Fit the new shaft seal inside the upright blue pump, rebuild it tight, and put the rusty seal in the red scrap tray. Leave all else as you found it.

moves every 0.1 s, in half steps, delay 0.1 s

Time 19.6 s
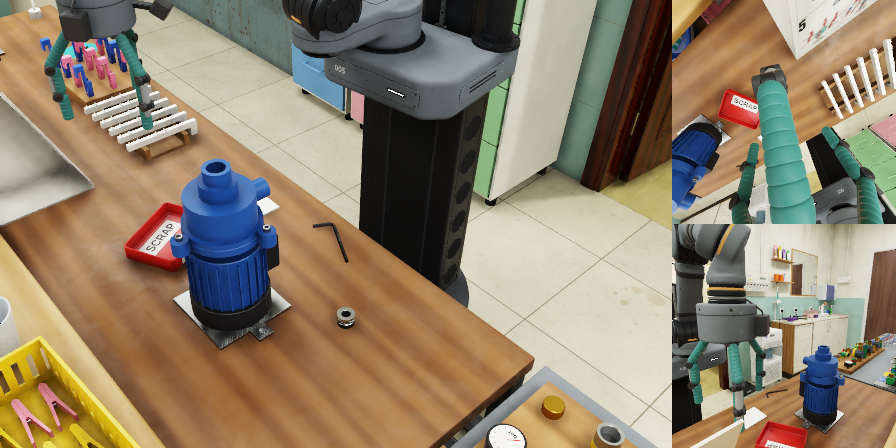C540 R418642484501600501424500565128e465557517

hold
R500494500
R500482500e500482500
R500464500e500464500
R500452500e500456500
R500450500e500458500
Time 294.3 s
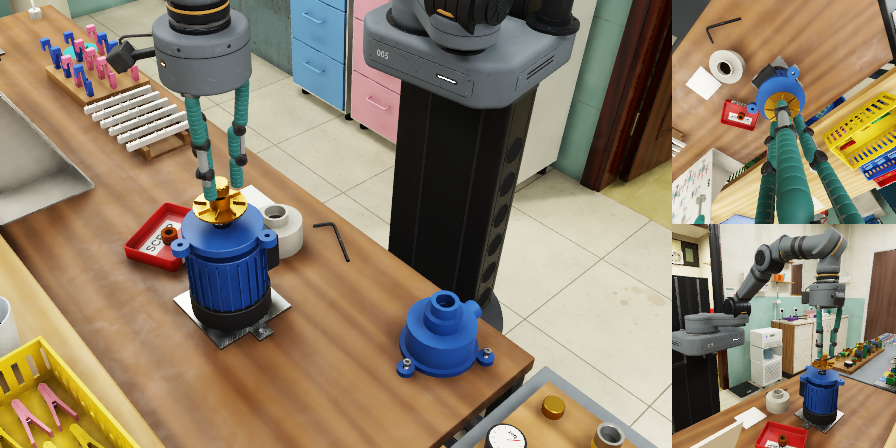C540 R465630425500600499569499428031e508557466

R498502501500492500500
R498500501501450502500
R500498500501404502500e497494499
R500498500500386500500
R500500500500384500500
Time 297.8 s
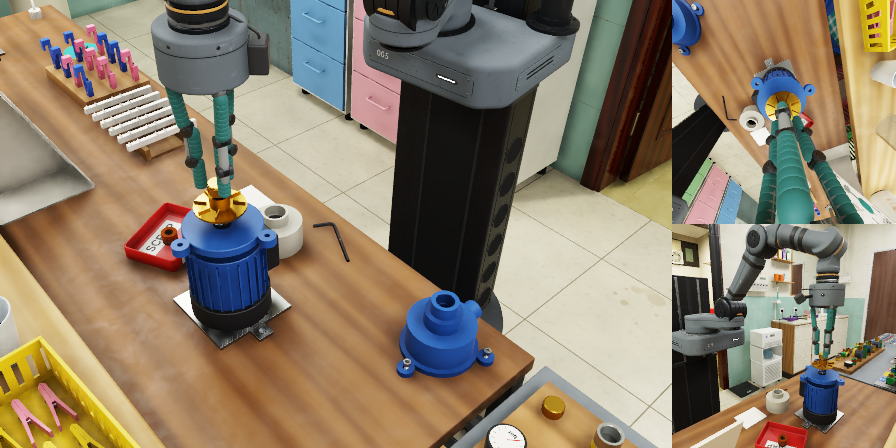C540 R465630425500600500434500425025e500545471

R501500497499618498500
R501500497499618498500e515508491
R501500497499618498500
R501500497499618498500
R501500497499620498500
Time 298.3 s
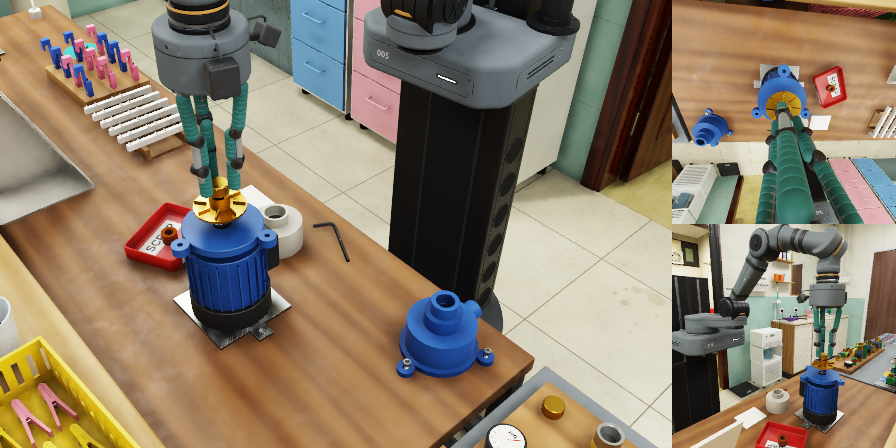C540 R465630425500600500404500527025e503547469

R502500499499618498500
R502500499499618498500
R502500499498618497500
R502500499496618498500
R502500499499618498500
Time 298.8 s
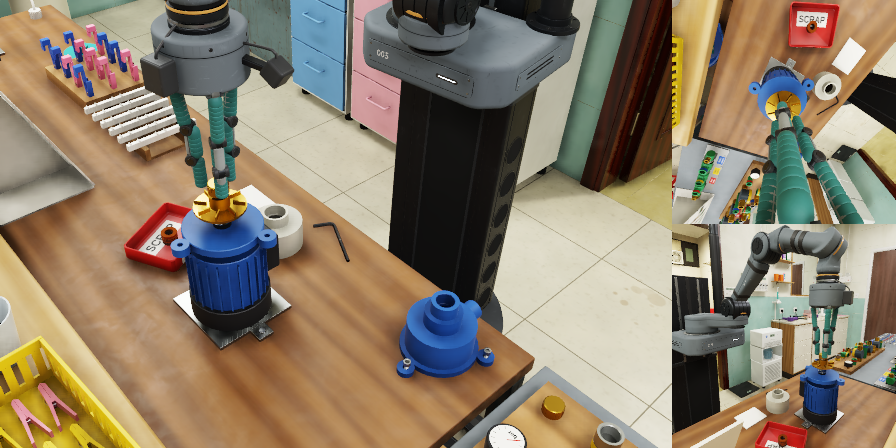C540 R465630425500600499483501599025e505549468

R502500499501616497500e509520492
R502500499499616498500
R502500499499618498500
R502500499499618498500
R501500497499616498500
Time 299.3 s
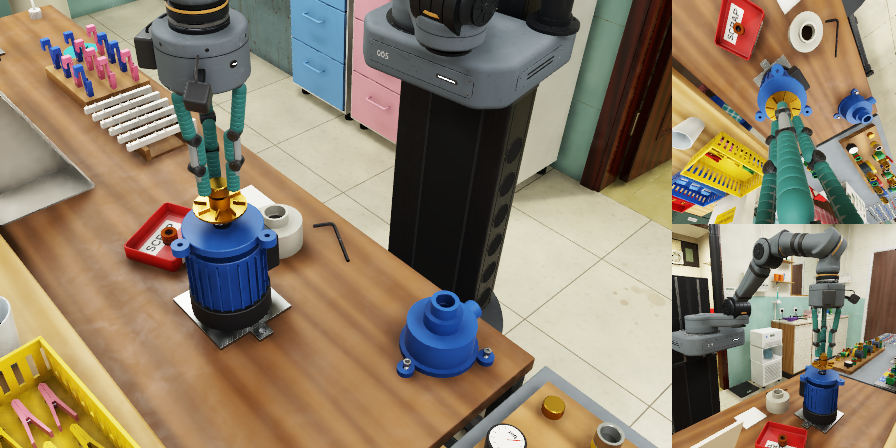C540 R465630425500600499581500558025e507553467

R501500497499616498500
R501500497499616498500
R502500499499618498500
R502500499499618498500
R501500497499608498500
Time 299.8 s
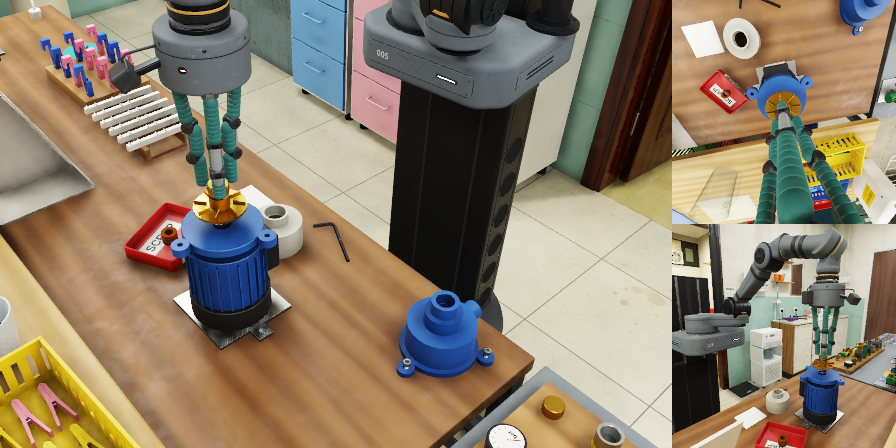C540 R465630425500600500588500452025e508556466

R501500497499566498500
R501500497497522499500
hold
hold
R501500497500498500510
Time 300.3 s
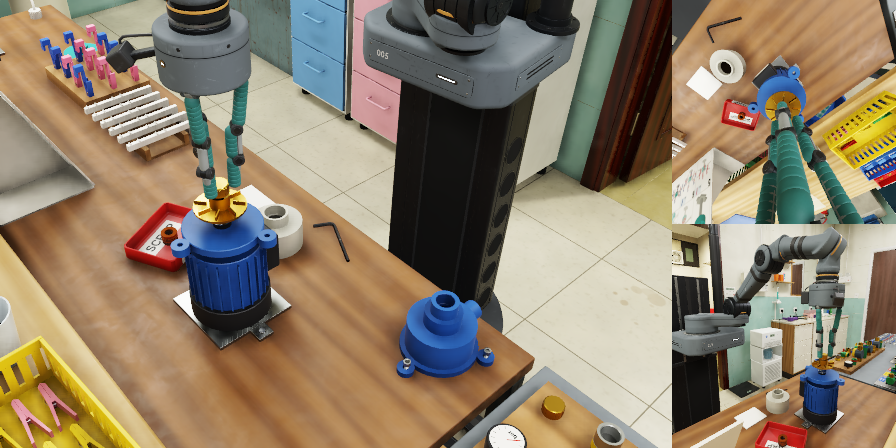C540 R465630425500600499569500428025e508557466

R501500497500498500506
hold
hold
R499500503500492500500
R499500503500450500500
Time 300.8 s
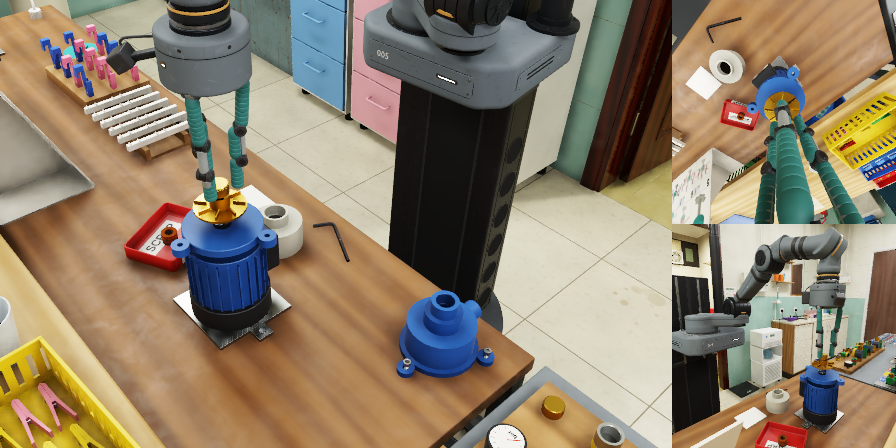C540 R465630425500600500571500430031e508557466

R500500500500406500500e500494504
R499500498499388503500
R500500500499384503500
R500498500501382502500
R498498501501384502500
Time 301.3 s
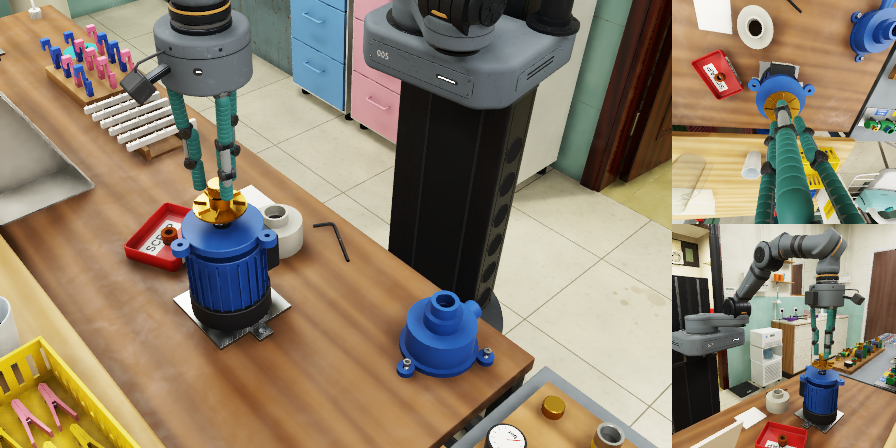C540 R465630425500600499597500524031e507554467

R498500501500384500500
R500500500500382500500
R500500500501384502500
R502500499499384503500
R502500499500382500500
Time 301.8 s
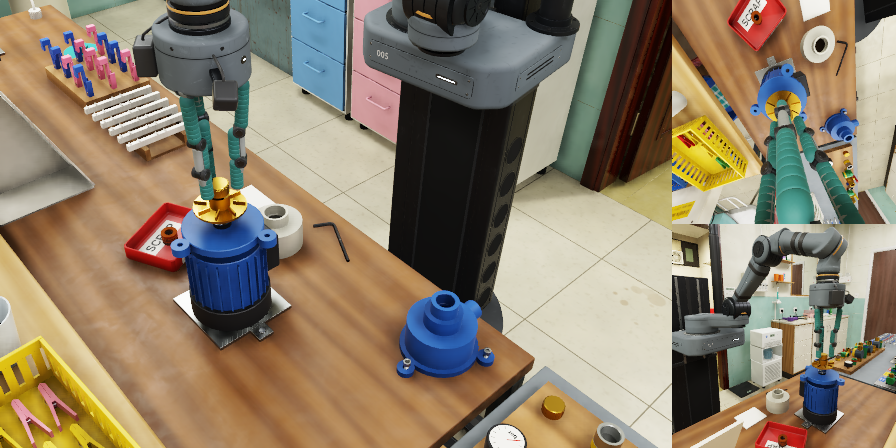C540 R465630425500600499520501598031e506550468

R500500500500384500500e494496501
R498500501500384500500
R500500500501384502500
R500500500501384502500
R500500500500384500500
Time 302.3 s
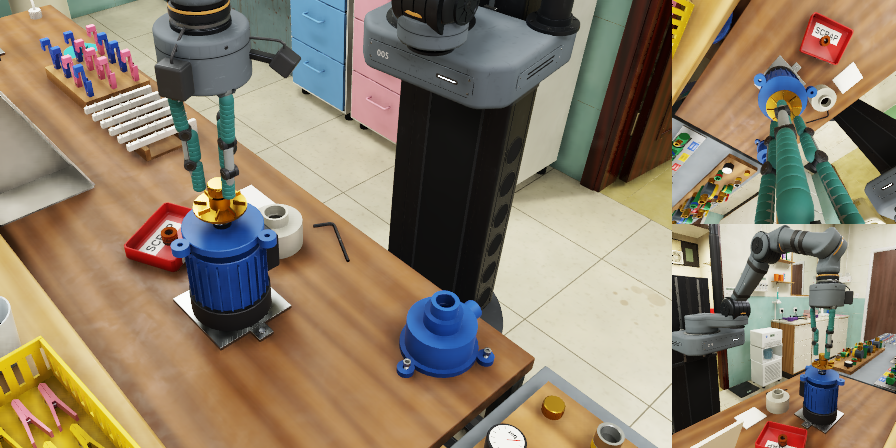C540 R465630425500600500421500561031e504548469

R500500500500382500500
R500500500501382502500
R500500500499384503500
R500500500500384500500
R498500501500384500500
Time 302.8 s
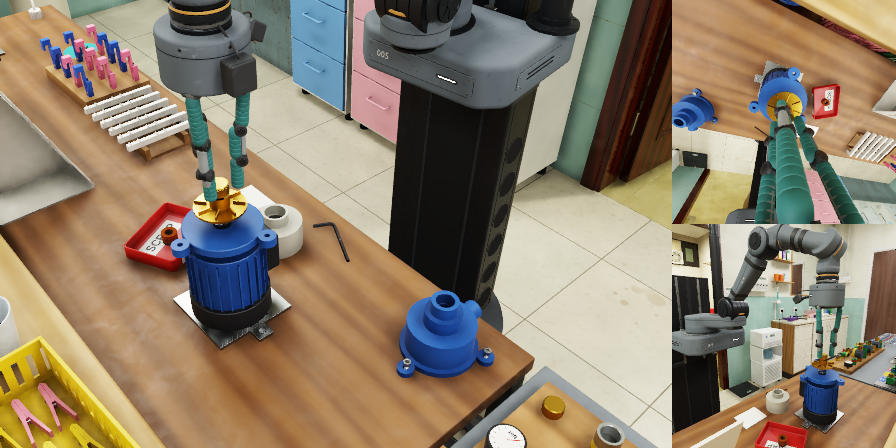C540 R465630425500600499411500455031e501545471

R497500499501386502500e495500503
R500500500501384502500
R503500498500392500487
R500500500500434500500
R498500501500478500500
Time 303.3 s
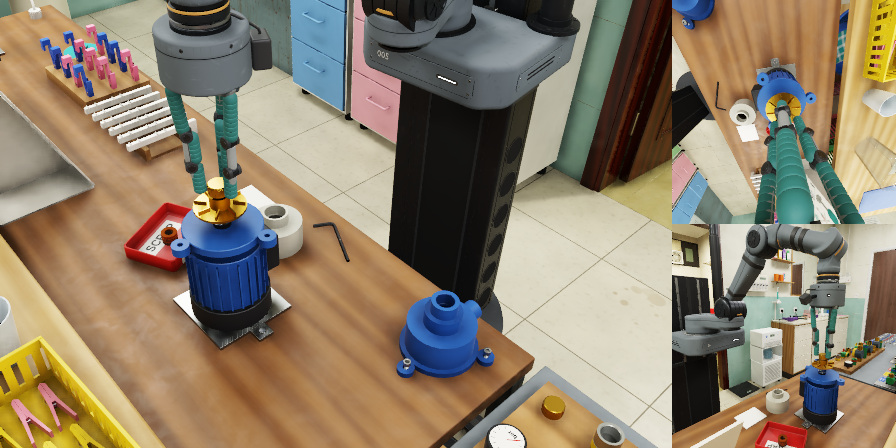C540 R465630425500600500485500401028e499545472

hold
hold
hold
R499500498498508501500
R499500498500550500500
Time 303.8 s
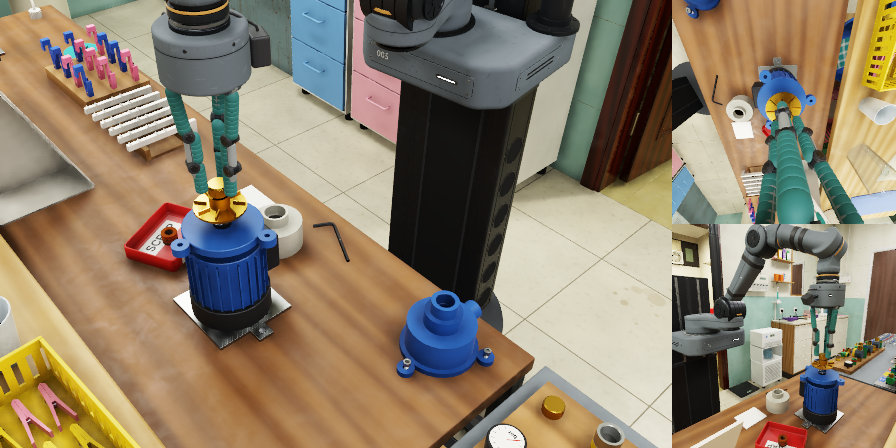C540 R465630425500600499484499401025e499545472

R502500499499594498504
R501500497499614498500
R501500497499616498500
R501500497499616498500
R501500497499618498500e513508490
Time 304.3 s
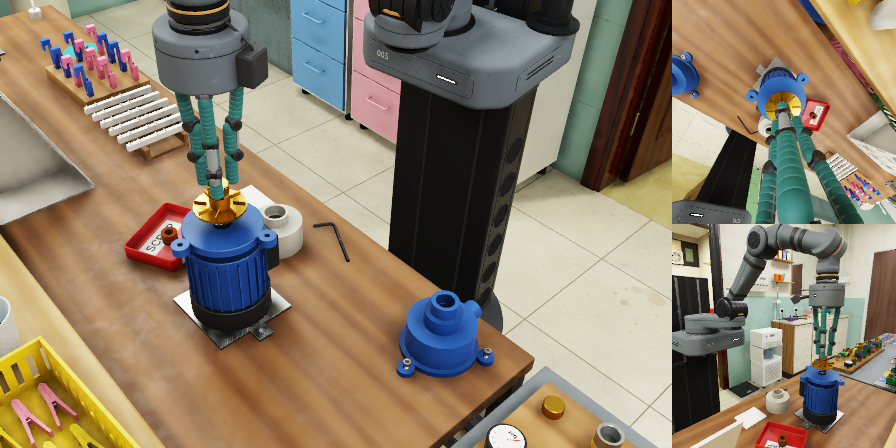C540 R465630425500600500408500461025e501546471

R501500497498618497500
R501500497499618498500
R501500497499618498500
R501500497499618498500
R501500497499618498500
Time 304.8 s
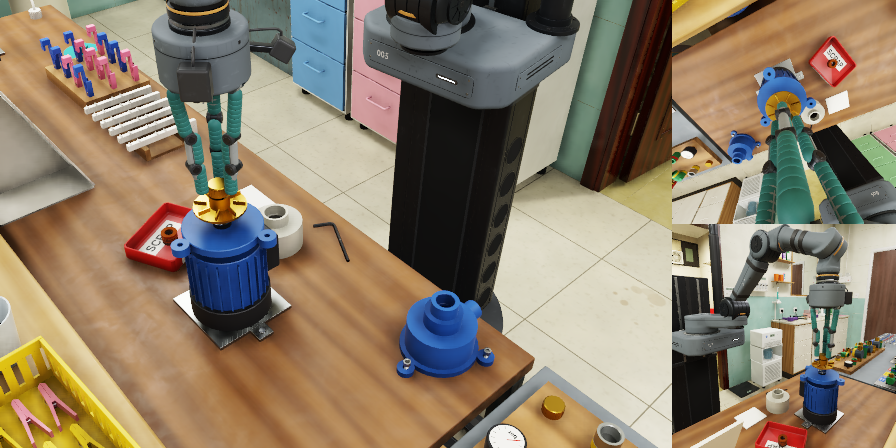C540 R465630425500600500425500566025e503548469

R501500497496618498500
R501500497497618499500
R501500497499618498500e510514494
R501500497499616498500
R501500497499616498500
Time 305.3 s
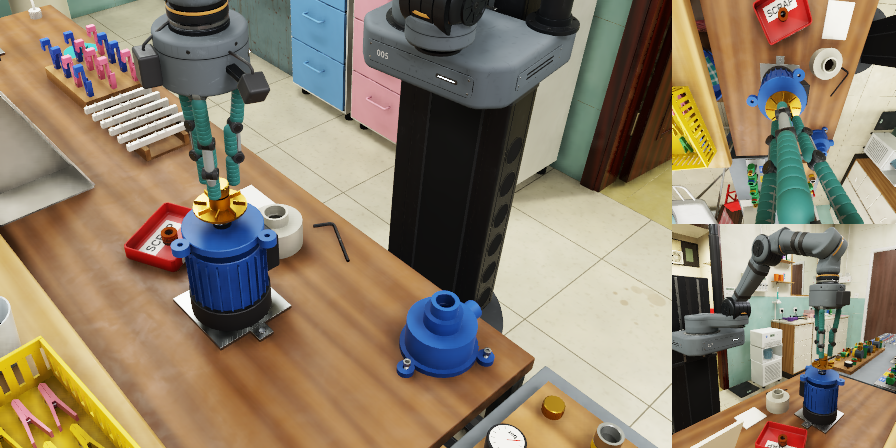C540 R465630425500600500527500596025e505551467

R501500497499618498500
R501500497499616498500
R501500497499616498500
R501500497499616498500
R502500499500616500500e509518495
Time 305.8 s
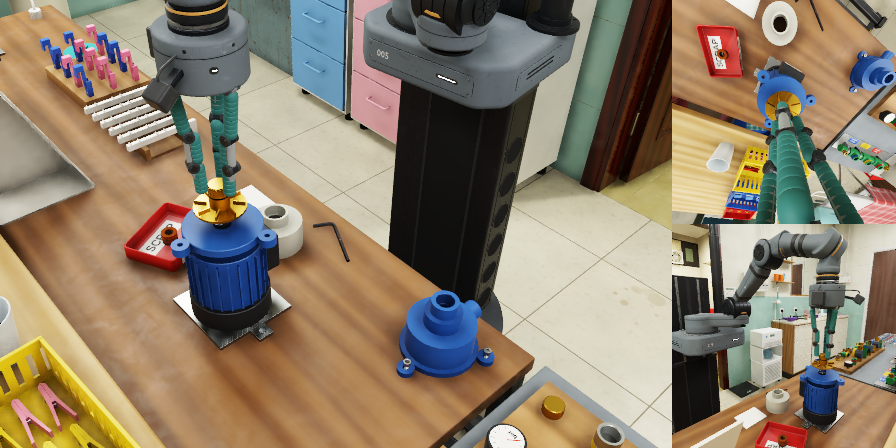C540 R465630425501600499598500518025e506554467

R502500499500618500500
R502500499499618498500
R502500499499610498500
R502500499499568498500
hold
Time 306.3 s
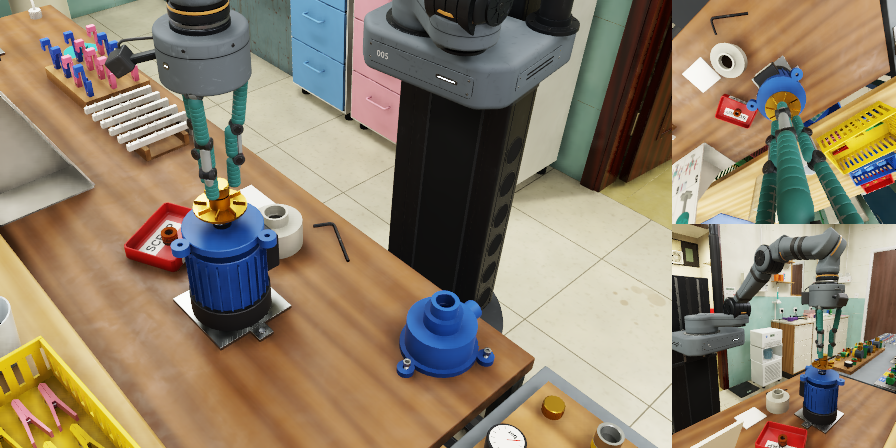C540 R465630425500600499571500429025e508557466

hold
R502500499500500500500
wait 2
R502500499500500500510
R502500499500500500506
hold
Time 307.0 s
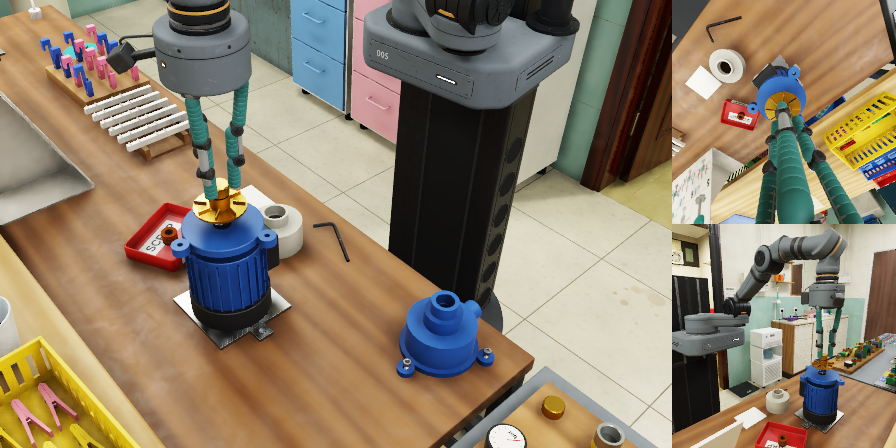C540 R465630425500600499570499428030e508557466

hold
hold
R498500501500502500500
R498500501500496500500
R498500501500454500500
